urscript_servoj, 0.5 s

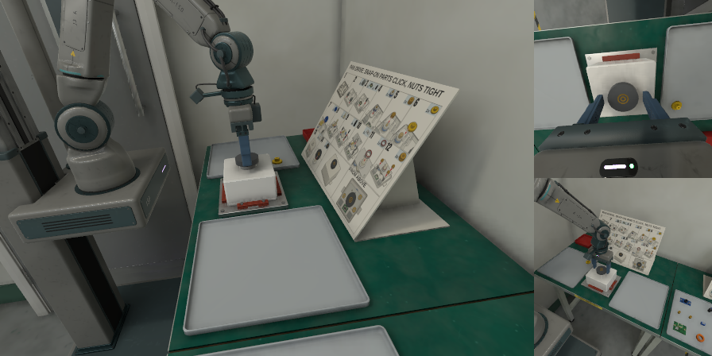R joints -14 16 -34 122 12 45 -28, 443 -113 110, 0 -1 -100, -1 100 -1, 70. Torso joints 447. Base. Camera 447 -750 376, 6 88 -47, 99 -11 -9
servoj([-0.2380, 0.2810, -0.5932, 2.1305, 0.2144, 0.7810, -0.4969])
rq_move(93)
set_torso([0.447])
set_base([0.000, 0.000, 0.0000])

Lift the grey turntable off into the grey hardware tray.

servoj([-0.2298, 0.2962, -0.5848, 2.1381, 0.2286, 0.7603, -0.5092])
set_base([0.000, 0.000, 0.0002])
